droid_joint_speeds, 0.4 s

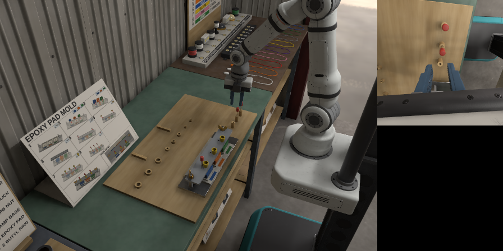R joints 14 8 134 1 39 68, 398 -84 131, -1 1 -100, -99 -13 0, 27. Torso joints 512. Base. Camera 96 1123 986, 31 -71 -63, -92 -40 0

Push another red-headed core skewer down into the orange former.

[0.09, 0.09, 0.01, 0.00, -0.10, -0.09, 0.76, 0.000, 0.000, 0.000, 0.000]
